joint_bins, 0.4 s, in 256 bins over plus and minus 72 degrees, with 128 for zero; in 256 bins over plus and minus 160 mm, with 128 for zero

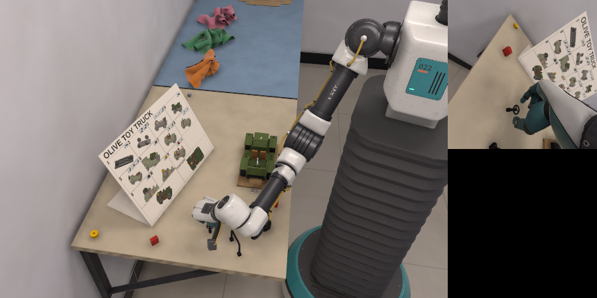R joints 26 15 52 -26 -92 79, 414 -473 829, -33 1 -94, -2 -100 0, 20, tips 15 22 125, 15 71 125, 6 43 74, -10 40 66, -22 39 60. Torso joints 448. Base. Camera 1055 -108 1877, -64 -31 -70, -43 90 -1

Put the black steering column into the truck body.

131 127 116 127 137 133 52 128 128 128 128 128 128 128 128 128 128 128 128 128 128 128 128 128 128 128
